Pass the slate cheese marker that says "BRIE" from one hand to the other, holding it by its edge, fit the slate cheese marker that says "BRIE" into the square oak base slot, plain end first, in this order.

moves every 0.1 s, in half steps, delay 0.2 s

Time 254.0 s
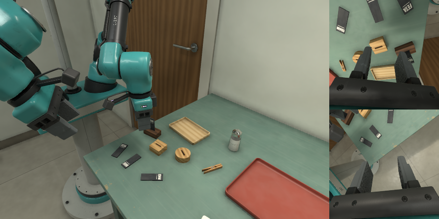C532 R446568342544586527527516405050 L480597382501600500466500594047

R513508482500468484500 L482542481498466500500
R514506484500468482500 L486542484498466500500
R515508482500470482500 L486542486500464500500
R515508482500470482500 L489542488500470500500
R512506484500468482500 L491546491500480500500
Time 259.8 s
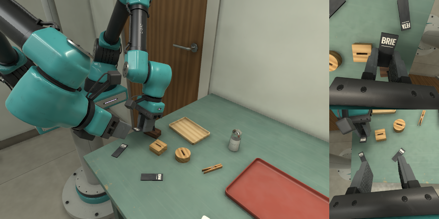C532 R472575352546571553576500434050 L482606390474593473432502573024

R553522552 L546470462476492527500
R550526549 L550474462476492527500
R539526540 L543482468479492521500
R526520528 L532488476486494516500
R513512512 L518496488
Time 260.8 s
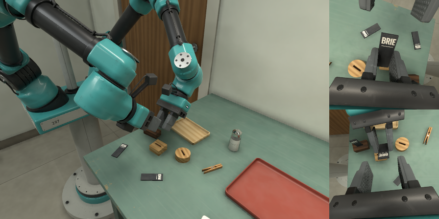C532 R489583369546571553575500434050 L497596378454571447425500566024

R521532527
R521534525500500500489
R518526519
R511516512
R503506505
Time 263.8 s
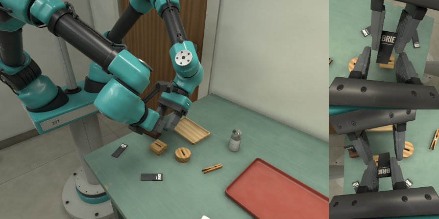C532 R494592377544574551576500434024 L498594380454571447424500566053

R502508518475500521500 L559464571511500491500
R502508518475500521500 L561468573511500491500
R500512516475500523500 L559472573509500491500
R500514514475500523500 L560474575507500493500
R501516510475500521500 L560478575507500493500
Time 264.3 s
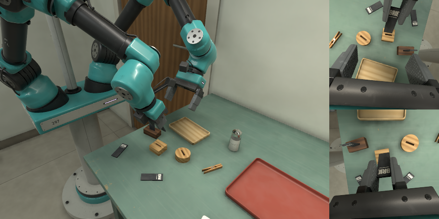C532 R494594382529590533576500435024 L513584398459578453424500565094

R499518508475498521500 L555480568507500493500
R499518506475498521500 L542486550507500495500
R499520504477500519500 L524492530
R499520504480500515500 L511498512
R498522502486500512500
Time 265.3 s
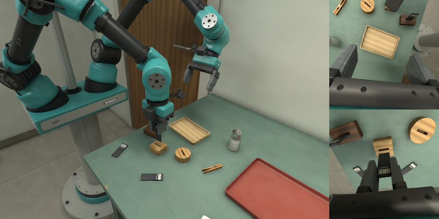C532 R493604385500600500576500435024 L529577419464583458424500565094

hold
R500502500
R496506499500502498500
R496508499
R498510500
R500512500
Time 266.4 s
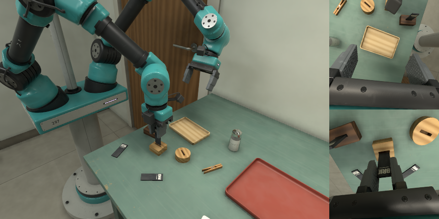C532 R493608385501600501576500435024 L529577419464583458424500565094

R500510500
R500510500
R500512500
R500510500
R500510500
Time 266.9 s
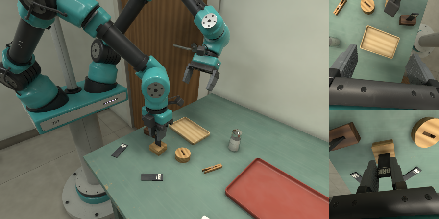C532 R493611385501600501576500435024 L529577419464583458424500565094

R500510500
R500508500
hold
R500500500
hold
hold
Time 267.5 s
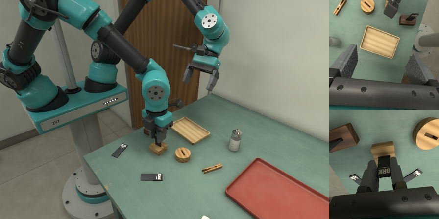C532 R493613385501600500576500435024 L529577419464583458424500565094

hold
hold
hold
R500500500500500500513
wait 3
R500498502500500500540
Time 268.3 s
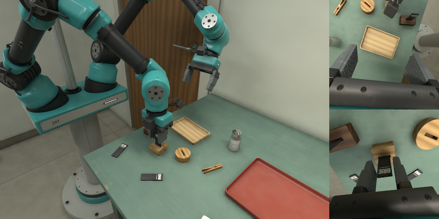C532 R493613385501600501576500435037 L529577419464583458424500565094

R500480500500500500540
R498460498500500500540
R495436495500500500539
R489420490
R482416483
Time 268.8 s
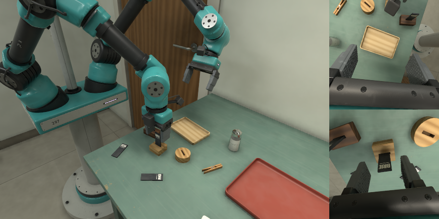C532 R493609385501600500576500435064 L529577419464583458424500565094

R475422476
R473442476
R475462478
R486480486
hold
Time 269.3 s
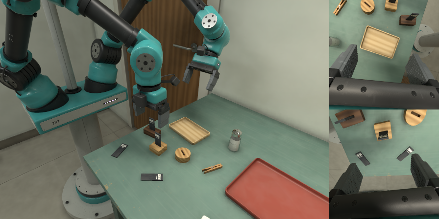C532 R487587379501600501576499435094 L529577419464583458424500565094

R500500500
hold
hold
hold
hold
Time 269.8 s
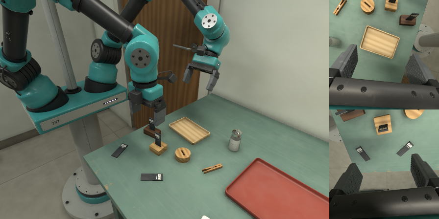C532 R486586378501600501576500435094 L529577419464583458424500565094

hold
hold
hold
hold
hold
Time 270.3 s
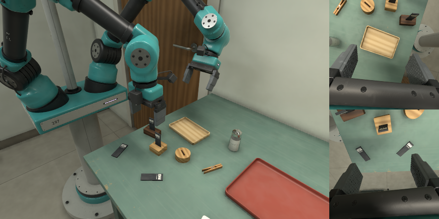C532 R486586378501600501576500435094 L529577419464583458424500565094

done
